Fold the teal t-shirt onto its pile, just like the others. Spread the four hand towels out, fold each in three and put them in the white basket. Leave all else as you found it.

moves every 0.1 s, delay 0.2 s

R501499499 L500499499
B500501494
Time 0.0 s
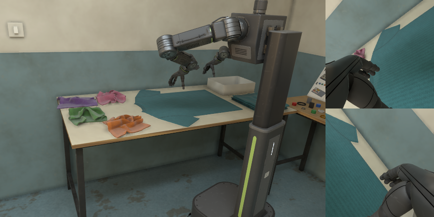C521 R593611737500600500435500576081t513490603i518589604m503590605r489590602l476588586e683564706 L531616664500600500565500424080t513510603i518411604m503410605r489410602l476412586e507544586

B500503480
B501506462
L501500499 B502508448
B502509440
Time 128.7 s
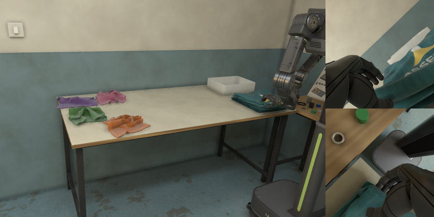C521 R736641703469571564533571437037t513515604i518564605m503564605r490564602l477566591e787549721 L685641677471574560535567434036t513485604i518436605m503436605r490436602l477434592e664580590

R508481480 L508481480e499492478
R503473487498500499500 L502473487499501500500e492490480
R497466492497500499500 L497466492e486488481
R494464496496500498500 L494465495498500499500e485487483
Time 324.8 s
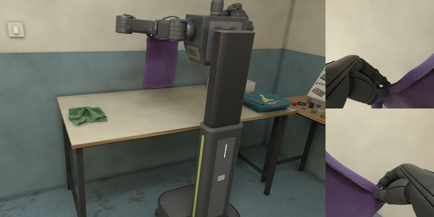C521 R535550739470574560467433567002t513547602i517561606m503561605r489555602l477557592e624501708 L491547721471575560533567433000t513470605i523459605m503457606r489462602l477460591e456524625

B489446501
B491452501
B491458500
B493464500
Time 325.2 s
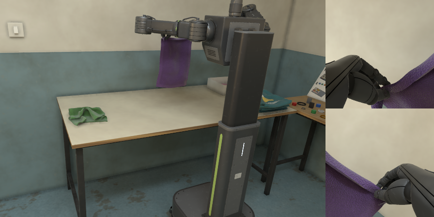C521 R558550745470574560467433567002t513547602i517561606m503561605r489555602l477557592e647501714 L514547727470575560533567433000t513470605i523459605m503457606r489462602l477460591e479524631

B494471500
B496478500
B497486500
B499493500
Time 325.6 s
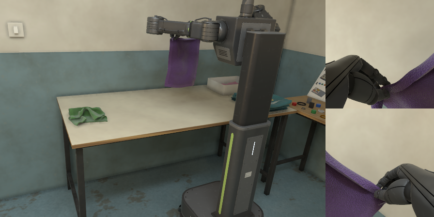C521 R571550748470574560467433567002t513547602i517561606m503561605r489555602l477557592e659501717 L527547730470575560533567433000t513470605i523459605m503457606r489462602l477460591e492524634

hold
hold
hold
hold
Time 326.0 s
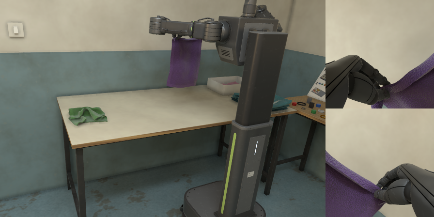C521 R572550749470574560467433566002t513547602i517561606m503561605r489555602l477557592e661501718 L527547730471575560533567433000t513470605i523459605m503457606r489462602l477460591e494524635

hold
hold
hold
hold
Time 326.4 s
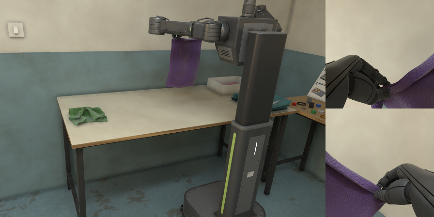C521 R572550749470574560467433566002t513547602i517561606m503561605r489555602l477557592e661501717 L528547730471575560533567433000t513470605i523459605m503457606r489462602l477460591e494524635

hold
hold
hold
hold
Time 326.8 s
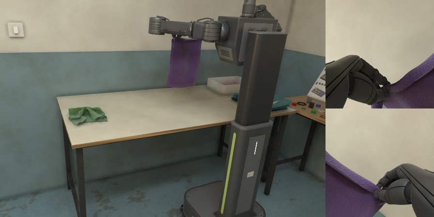C521 R572550749470574560467433566002t513547602i517561606m503561605r489555602l477557592e661501717 L527547730471575560533567433000t513470605i523459605m503457606r489462602l477460591e494524635

hold
hold
hold
hold
